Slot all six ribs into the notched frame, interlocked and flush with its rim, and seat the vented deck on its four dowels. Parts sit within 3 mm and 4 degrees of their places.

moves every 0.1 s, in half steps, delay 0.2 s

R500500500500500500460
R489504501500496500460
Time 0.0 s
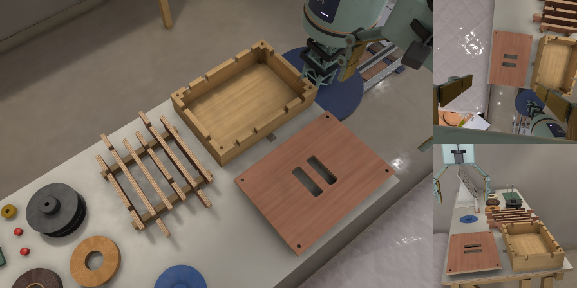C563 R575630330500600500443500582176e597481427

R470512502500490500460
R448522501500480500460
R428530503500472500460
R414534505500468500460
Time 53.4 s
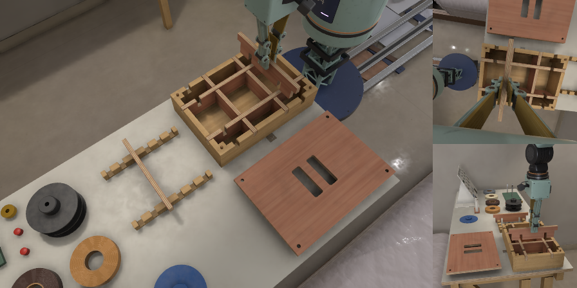C563 R534666398498600498418498442011e568479445

R516526513
R503522503
R500514500
R500506500
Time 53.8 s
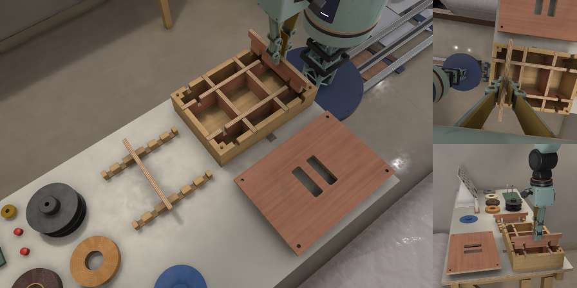C563 R540671403500600500418500442011e569479444

hold
hold
R500502500
R500508500
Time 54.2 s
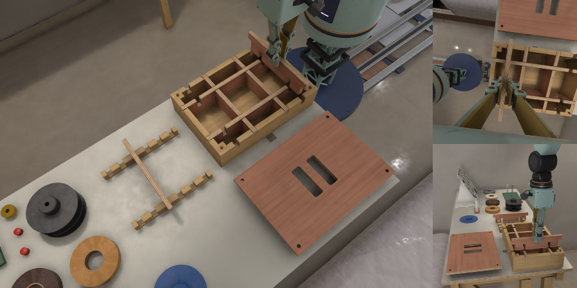C563 R540673403500600500418500442011e568480442

R500510500
R500510500
R500510500
R500512500
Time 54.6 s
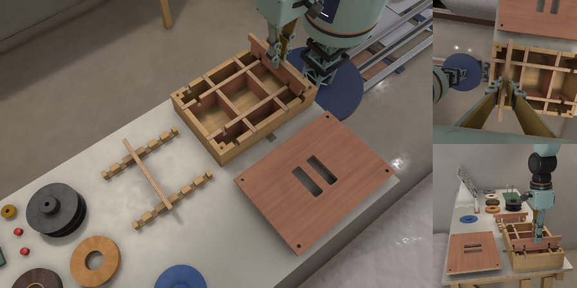C563 R540674403500600500418500442011e567481441

R500512500
R500510500
R500510500
R500510500
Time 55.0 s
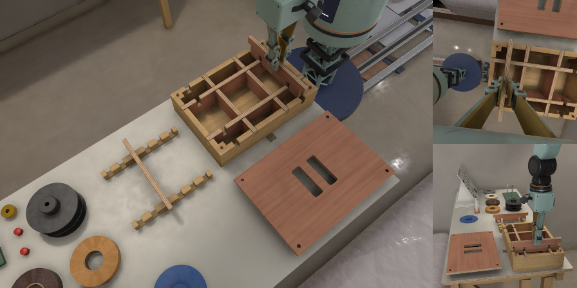C563 R540677403500600500418500442011e565483439

R500510500
R500510500
R500510500
R500510500
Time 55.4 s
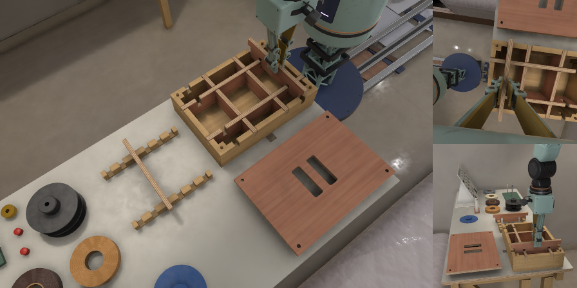C563 R540679403500600500418500442011e564484437

R500510500
R500512500
R500512500
R500510500
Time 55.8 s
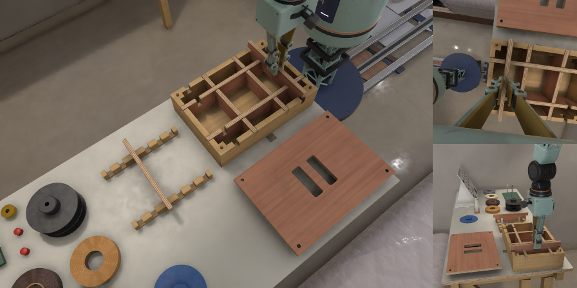C563 R540682403500600500418500442011e563486435

R500508500
R500510500
R500512500
R500512500
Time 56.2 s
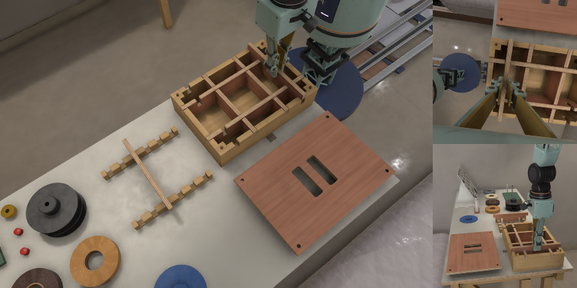C563 R540684403500600500418500442011e561487433

R500510500
R500510500
R500510500
R500510500
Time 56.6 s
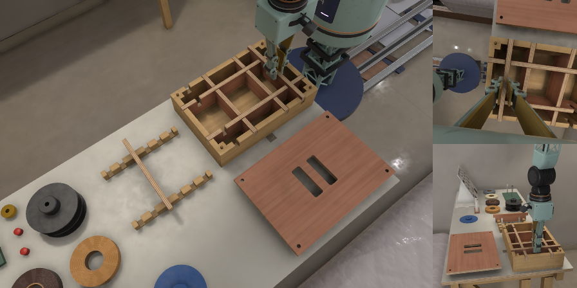C563 R540687403500600500418500442011e560489431

R500506500
R500504500
hold
hold
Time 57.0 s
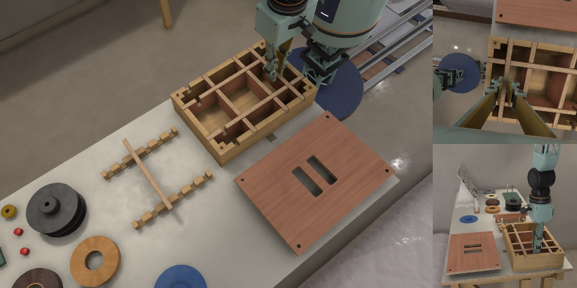C563 R540689403500600500418500442011e559491429

hold
R500500500
hold
hold
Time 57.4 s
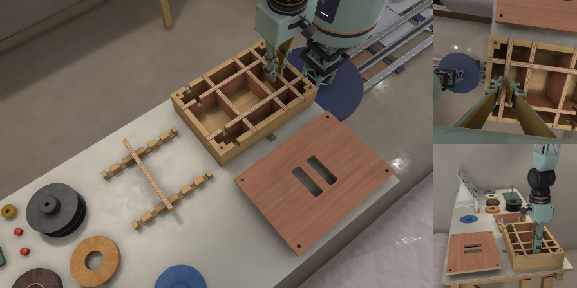C563 R540689403500600500418500442011e559491429

hold
hold
R500500500500500500514
hold
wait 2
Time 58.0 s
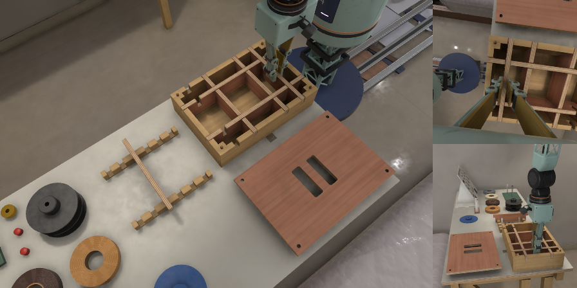C563 R540689403500600500418500442011e558491429

hold
hold
R500492500
R500472500
R494452495
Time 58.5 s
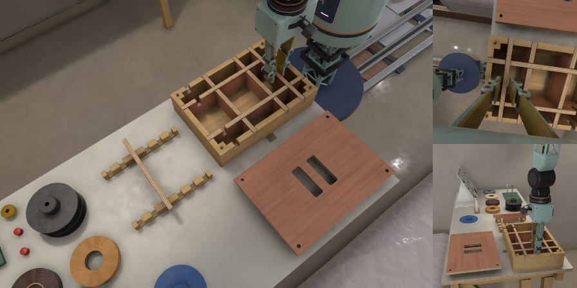C563 R540689403500600500418500442025e559491429

R480440484
R460448467
R435472447
R419492432
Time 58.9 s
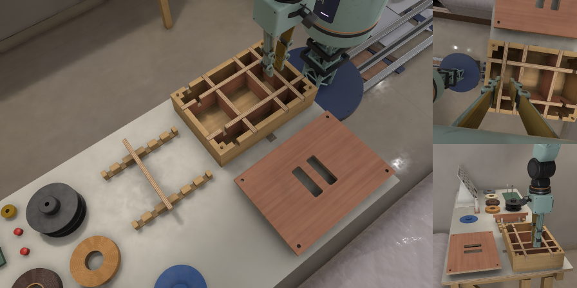C563 R537678401500600499418499442025e563485436

R413500429
R413500429
R413502429
R413504429
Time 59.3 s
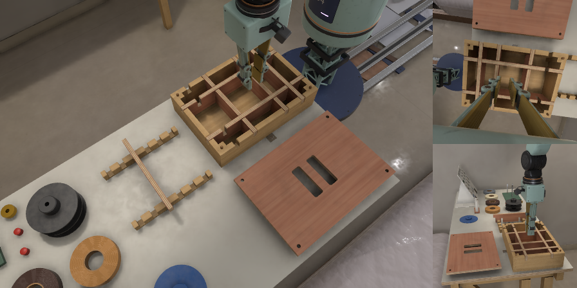C563 R520675386501600501418502442025e557488434

R413502429
R414502428
R413502429
R413502429
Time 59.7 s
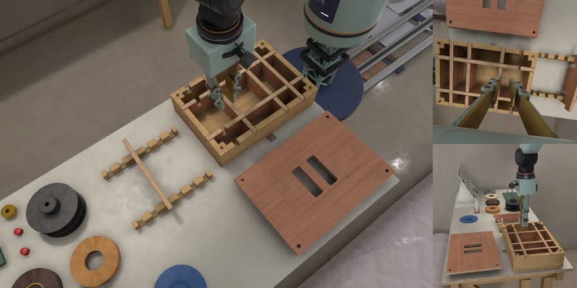C563 R501675371502600501418502442025e548497427

R413502429
R415504431
R413504429
R413504429
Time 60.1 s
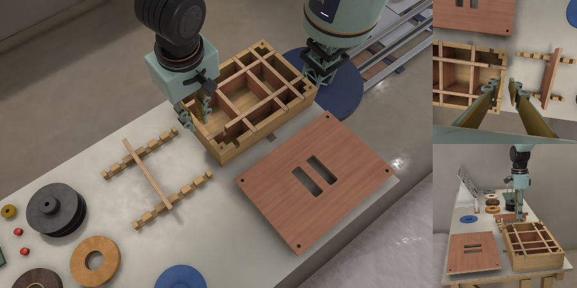C563 R482675355502600501418502442025e538508420

R413502429
R416506432
R422512437
R436522448
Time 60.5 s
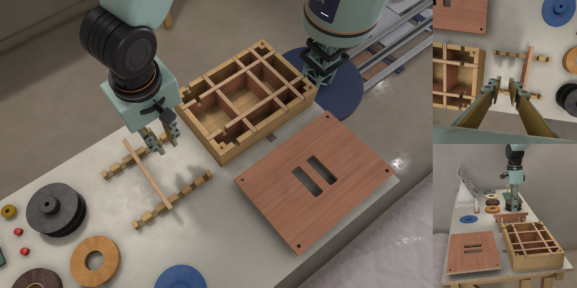C563 R463675340502600502418503442025e529523412

R457530465
R478532480
R492526491
R497516497
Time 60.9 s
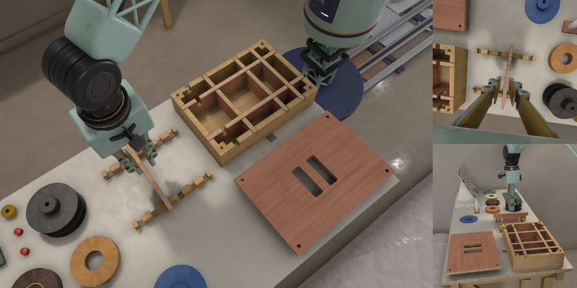C563 R452680330502600502418502442025e521538406

hold
hold
hold
R502514501
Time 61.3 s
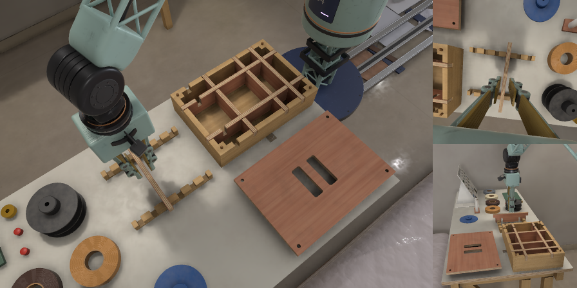C563 R451683330500600500418500442025e520540405

R501528498
R500536497
R500536500
R499526502
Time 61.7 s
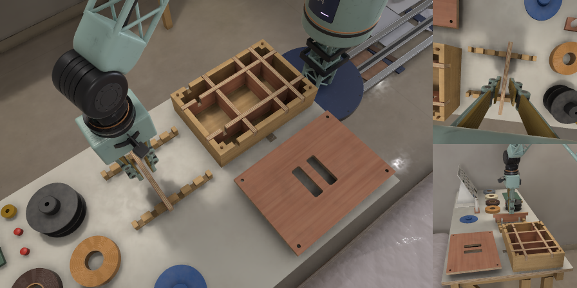C563 R451687329500600500418500442025e520541405

R500516500
hold
hold
R500500500
